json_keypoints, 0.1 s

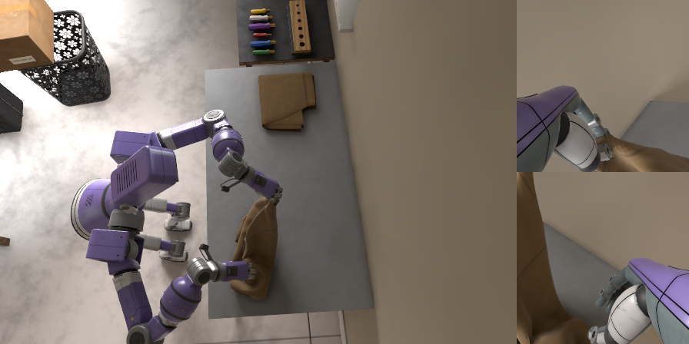R 520 -217 216, 14 4 -99, 99 9 14, 27, tips 15 26 124, 21 68 126, 4 68 125, -12 69 122. L 615 33 307, 36 -14 -92, -86 33 -38, 0, tips 14 -37 123, 22 -47 125, 4 -46 125, -12 -47 121. Base. Camera 615 -314 1627, -5 32 -95, 100 8 -2
{"right": {"points": [504.1, -221.5, 334.5, 497.0, -219.3, 212.4, 543.8, -215.1, 219.0], "thumb": [15.1, 25.7, 124.3], "index": [21.2, 68.1, 125.6], "middle": [4.1, 68.2, 125.0], "ring": [-12.2, 69.0, 122.0]}, "left": {"points": [572.7, 49.4, 417.9, 606.8, 36.2, 303.2, 624.1, 29.5, 310.8], "thumb": [14.4, -37.2, 123.1], "index": [21.6, -46.8, 124.5], "middle": [4.3, -46.4, 125.1], "ring": [-12.5, -46.7, 121.3]}, "base": [0.0, 0.0, 0.000]}

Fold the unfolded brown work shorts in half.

{"right": {"points": [504.4, -239.1, 343.2, 482.5, -230.5, 219.5, 557.5, -223.2, 230.1], "thumb": [15.1, 9.4, 124.3], "index": [21.2, 83.9, 125.6], "middle": [4.1, 84.0, 125.0], "ring": [-12.2, 82.2, 122.0]}, "left": {"points": [565.5, 54.7, 443.4, 605.7, 39.9, 330.8, 622.6, 33.7, 339.5], "thumb": [21.4, -77.6, 99.2], "index": [16.9, -21.8, 110.1], "middle": [5.4, -33.6, 117.3], "ring": [-12.4, -47.5, 121.2]}}
